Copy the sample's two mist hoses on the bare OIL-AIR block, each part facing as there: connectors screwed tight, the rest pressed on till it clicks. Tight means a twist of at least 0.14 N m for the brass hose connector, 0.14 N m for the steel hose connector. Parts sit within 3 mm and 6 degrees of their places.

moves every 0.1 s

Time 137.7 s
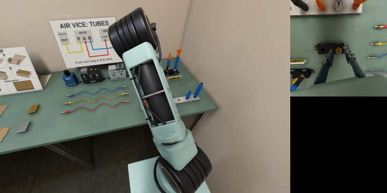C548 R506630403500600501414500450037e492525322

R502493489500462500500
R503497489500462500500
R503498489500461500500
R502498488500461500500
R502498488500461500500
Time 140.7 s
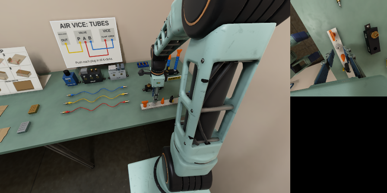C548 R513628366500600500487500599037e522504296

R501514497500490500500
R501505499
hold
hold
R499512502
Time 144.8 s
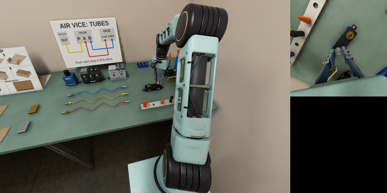C548 R522632409500600500409500542026e530524329

R499512499
R500507499
R500504500
R499503500
hold
hold
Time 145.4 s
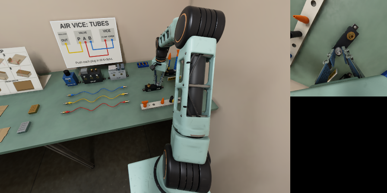C548 R522635409500600500409500542026e530525330

R499503500500522500500
R499503500500544500500
R499503500500553500500
R499503500500555500500
R499502500500554500500
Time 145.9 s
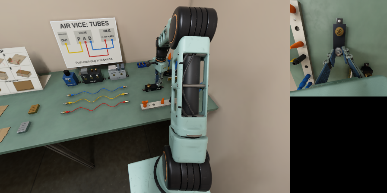C548 R522635409500600500450500587026e525524330

R499502500500554500500
R499502500500554501500e483502501
R499502500500555501500
R499502500499555500500
R499502500499554500500
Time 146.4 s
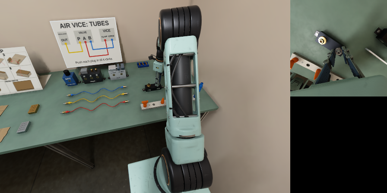C548 R522635409500600500554500584026e517524330

R499502500499555500500
R499502500499555500500
R499502500499555500500
R499501500500554501500
R499501500500554501500
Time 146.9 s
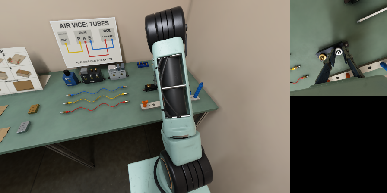C548 R523635408500600500600500499026e509526330

R499501500499554501500e482506502
R499501501499554501500
R499501501500554500500
R499501501500554500500
R499501501500553500500
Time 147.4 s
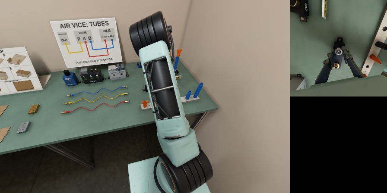C548 R523636408500600500552500415026e501529331

R499501501500553500500
R499501501500554500500
R499500501500554500500
R499500501499554500500e483511502
R499500501499553501500
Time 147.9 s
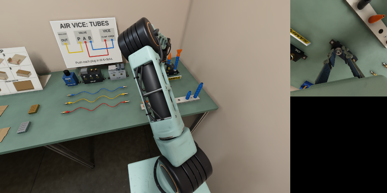C548 R523636408500600500465500406026e493533331

R499500501499554501500
R499500501499553500500
R499500502499554500500
R499500502500553501500e486514503
R499499502500550501500
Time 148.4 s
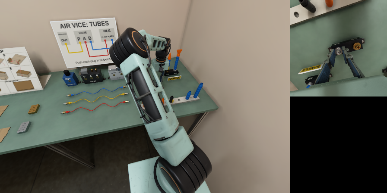C548 R522636408501600500402500479026e485540332

R499499502500532501500
hold
hold
hold
R500500500500500500500
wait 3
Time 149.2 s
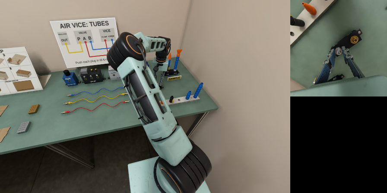C548 R523636408500600499401501517026e484542333

R500500500500500500511
hold
hold
hold
R500500500501491500500
